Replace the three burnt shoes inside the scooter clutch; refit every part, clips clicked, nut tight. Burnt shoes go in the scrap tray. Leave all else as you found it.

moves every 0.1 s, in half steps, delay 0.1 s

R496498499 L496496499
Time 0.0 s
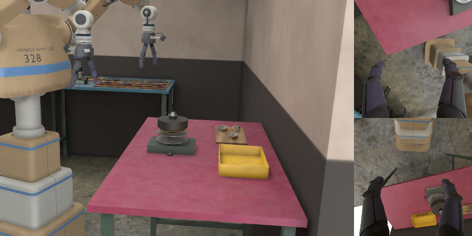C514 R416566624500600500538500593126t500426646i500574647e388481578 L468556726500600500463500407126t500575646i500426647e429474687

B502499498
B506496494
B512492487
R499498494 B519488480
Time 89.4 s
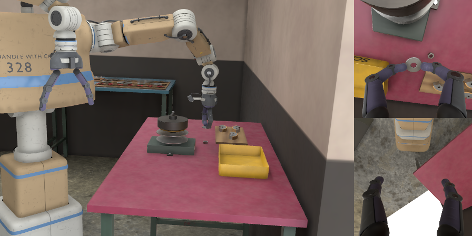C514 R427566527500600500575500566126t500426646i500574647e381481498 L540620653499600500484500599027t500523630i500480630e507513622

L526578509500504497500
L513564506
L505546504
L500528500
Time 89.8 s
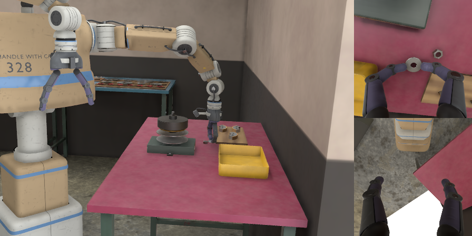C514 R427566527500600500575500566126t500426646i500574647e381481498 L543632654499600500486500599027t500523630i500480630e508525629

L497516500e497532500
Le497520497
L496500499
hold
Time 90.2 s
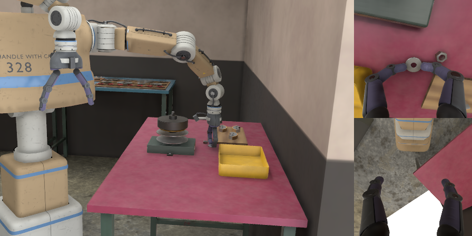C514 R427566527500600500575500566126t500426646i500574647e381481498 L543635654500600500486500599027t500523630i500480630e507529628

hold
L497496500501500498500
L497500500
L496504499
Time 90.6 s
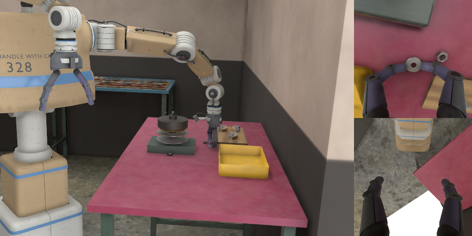C514 R427566527500600500575500566126t500426646i500574647e381481498 L543635654500600500486500599027t500523630i500480630e507529628

L494508501e499524502
L494508501
L496494499e499496504
Le501490508
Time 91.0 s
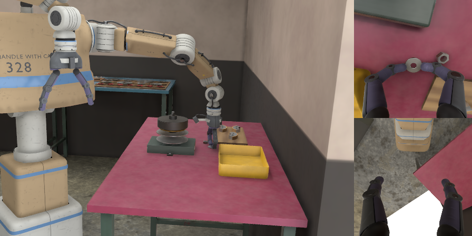C514 R427566527500600500575500566126t500426646i500574647e382481498 L543636654500600500486500599027t500523630i500480630e507530628

hold
hold
hold
hold
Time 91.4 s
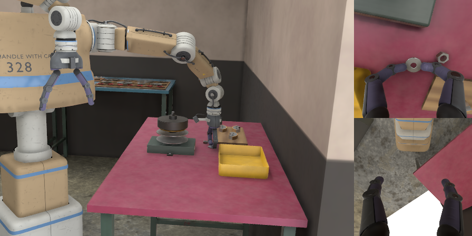C514 R427566527500600500575500566126t500426646i500574647e381481498 L543636654500600500486500599027t500523630i500480631e507530628

Lt500497499i500504499
Lt500499500i500501500
Lt500501500i500499500
Lt500504500i500496500
Lt500506500i500493500
Lt500507500i500490500
hold
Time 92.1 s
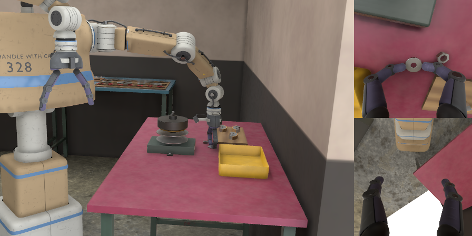C514 R427566527500600500575500566126t500426646i500574647e381481498 L543636654500600500486500599037t500528630i500475631e507529628

hold
hold
hold
L496470499t500501501i500501500e502492488
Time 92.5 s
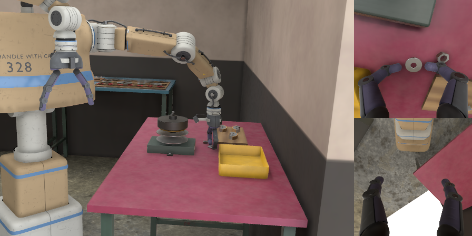C514 R427566527500600500575500566126t500426646i500574647e381481498 L543636654500600500486500599046t500532630i500469631e507529628

L491442498t500498500i500507498e503470474
L475412493t500498499i500501500
L453390488t500496498i500507498
L427388482t500500499i500498501
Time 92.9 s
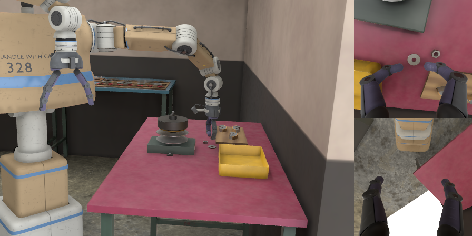C514 R427566527500600500575500566126t500426646i500574647e381481498 L537617653501600500486500599039t500529629i500474630e508517619

L405396477t500501500
L389410471i500496501e475426430
L382424470
L379440468
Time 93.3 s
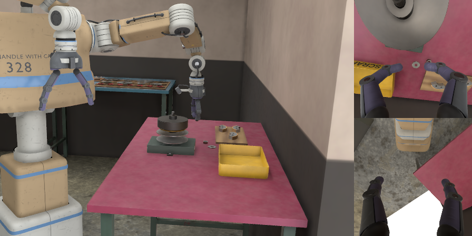C514 R427566527500600500575500566126t500426646i500574647e382481498 L518601647502600500486500599044t500531630i500471631e503501604

L386458471
L417488478
L452516489
L477532497
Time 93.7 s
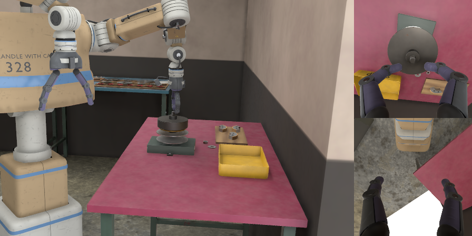C514 R427566527500600500575500566126t500426646i500574647e382481498 L501598643501600500486500599044t500531630i500470631e500499598

L491532498t500493500i500505500
L496520499
Li500505500
Lt500497500i500505500
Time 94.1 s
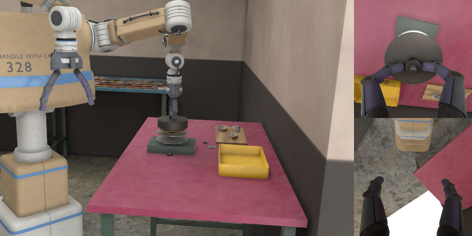C514 R427566527500600500575500566126t500426646i500574647e382481498 L501603643500600500486500599033t500524630i500475631e502502598

Lt500503500i500505500
Li500505500
Li500505500
Lt500495499i500506498
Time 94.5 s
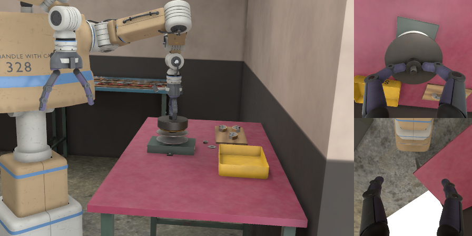C514 R427566527500600500575500566126t500426646i500574647e382481498 L501603642500600500486500599031t500527630i500480631e502502598

Lt500486495i500517491
Lt500480490i500526482
Lt500481489i500527480
Lt500480489i500529480
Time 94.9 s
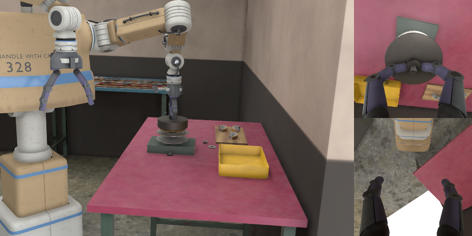C514 R427566527500600500575500566126t500426646i500574647e382481498 L500603643500600500486500599025t500522630i500481630e502502598

hold
Li500530479
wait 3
L496498502
hold
hold
L497492503
L497486503
L497476500
L497464500
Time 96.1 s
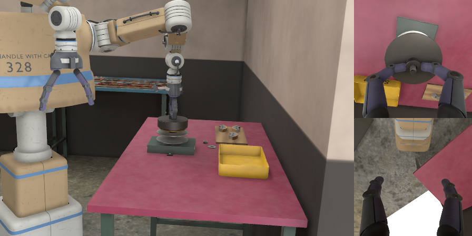C514 R427566527500600500575500566126t500426646i500574647e382481498 L500602643500600500486500599025t500522630i500480631e501501598

L497452500
L497444500
L497438500
L497438500
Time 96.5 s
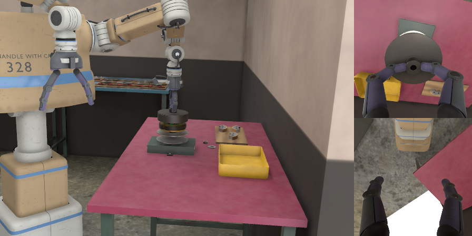C514 R427566527500600500575500566126t500426646i500574647e382481498 L500591643500600500486500599025t500522630i500481631e498494596

L497440500
L497444497
L495450478
L494458451
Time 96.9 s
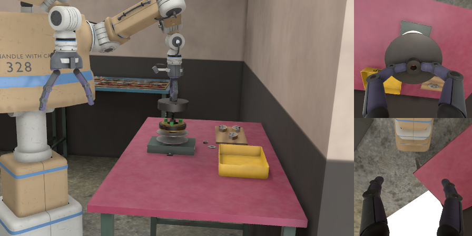C514 R427566527500600500575500566126t500426646i500574647e382481498 L500581642500600500486500599025t500522630i500481631e492486593

L489476421
L488494405
L487516399
L488534405e453534431
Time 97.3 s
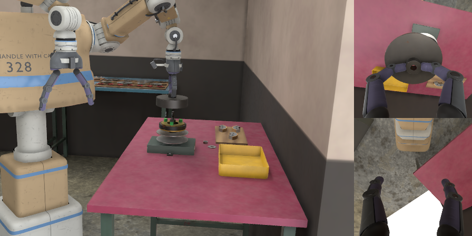C514 R427566527500600500575500566126t500426646i500574647e382481498 L499579623500600501486499599025t500522630i500481631e481488576

L489554413e464548440
L491566426e475560448
L492578437e486574457
L492586450e492578465
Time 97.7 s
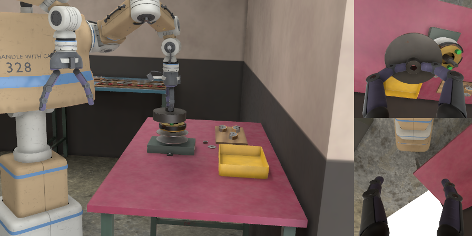C514 R427566527500600500575500566126t500426646i500574647e382481498 L497594607500600501486499599025t500522630i500481631e475500564

L492594462e499582476
L496594473e501582483
L497592485e503580490
L498582493
